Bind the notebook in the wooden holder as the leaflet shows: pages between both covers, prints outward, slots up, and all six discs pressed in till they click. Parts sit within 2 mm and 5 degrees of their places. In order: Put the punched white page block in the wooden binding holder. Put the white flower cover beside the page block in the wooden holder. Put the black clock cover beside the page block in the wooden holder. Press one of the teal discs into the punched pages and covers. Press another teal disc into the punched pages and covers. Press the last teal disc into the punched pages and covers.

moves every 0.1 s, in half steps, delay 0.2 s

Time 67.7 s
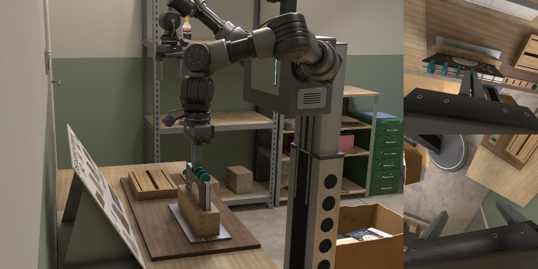C514 R466559727500600500445500416110e474478788 L493600571500600500473500596014e551511569

L500492500
L500482500
L500464500
L501452506500500500503
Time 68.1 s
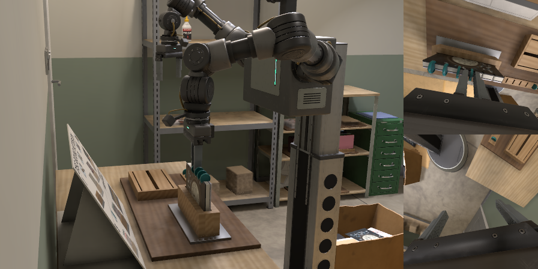C514 R466559727500600500445500416110e474478788 L493600570500600500473500596014e552511569

L500460522
L498482542
L499504569
L498514593
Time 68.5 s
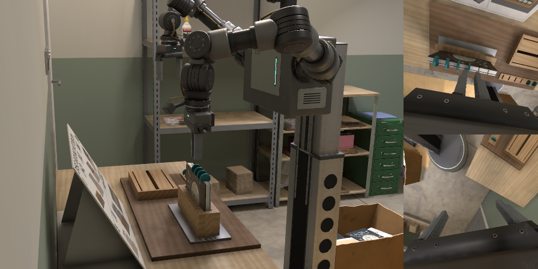C514 R466559727500600500445500416110e474478788 L493592574500600500473500596017e552506570

L498520607
L496522613e460500524
L495526615
L493530614
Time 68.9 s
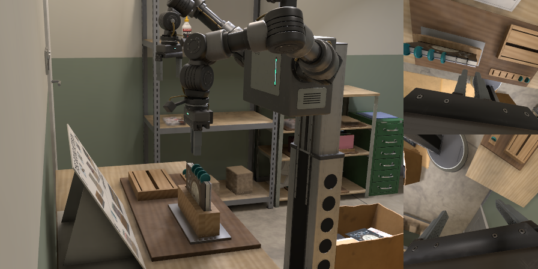C514 R466559727500600500445500416110e474478788 L493595591500600500473500596017e549507572

L493536611
L491540610
L490544611
L488544610e429522563
